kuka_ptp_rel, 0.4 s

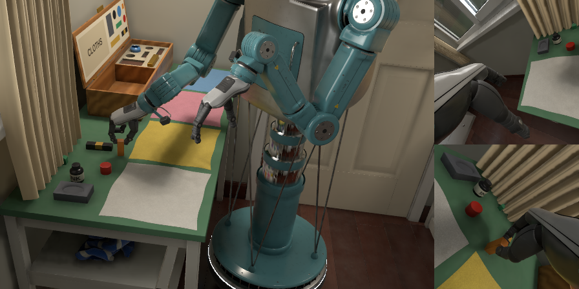R joints 22 13 -34 93 -25 -84 59, 506 -220 771, 4 -22 -98, 87 -46 14, 6, tips 15 32 124, 16 62 125, 7 44 68. L joints 21 -3 -23 130 -12 -110 17, 431 116 949, 0 0 -100, -100 0 0, 96, tips 15 12 123, 21 -106 124, 4 -106 125. Torso joints 319. Base. Camera 1072 846 1493, -57 -64 -52, -77 63 7

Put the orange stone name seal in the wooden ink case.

R: PTP_REL {A1 0.35, A2 0.41, A3 0.73, A4 3.22, A5 0.77, A6 -2.67, A7 -2.06}
R: GRIP(0.0)
R: SET_middle({middle_x 0.1, middle_y 0.1, middle_z -3.0})
